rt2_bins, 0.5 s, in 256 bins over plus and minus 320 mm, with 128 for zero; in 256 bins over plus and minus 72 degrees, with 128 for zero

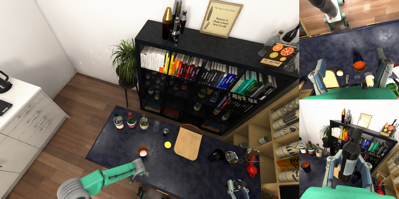R 410 -268 628, 93 34 -17, 34 -94 0, 29. L 348 192 260, 0 1 -100, 0 100 1, 116. Base. Camera 254 102 1370, 52 16 -84, 31 -95 2

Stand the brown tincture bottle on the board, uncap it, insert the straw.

0 128 131 128 128 128 128 255 128 130 128 128 128 128 0 130 122 128
